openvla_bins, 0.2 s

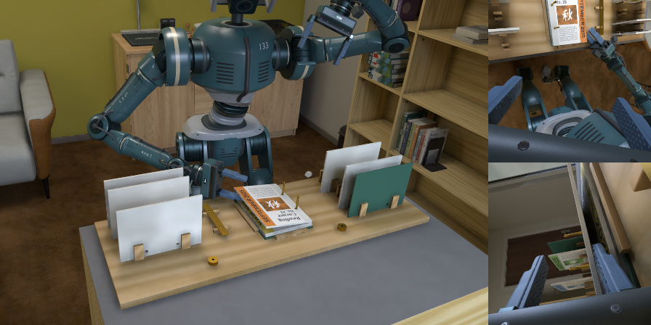R -8 75 1335, 92 27 -29, -11 88 46, 55. L 217 -317 1321, -41 89 22, -89 -34 -29, 110. Base. Camera 1609, 6 -88 -48

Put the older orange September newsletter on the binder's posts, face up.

114 126 133 129 128 127 128 128 128 128 128 128 128 255 128 128 128
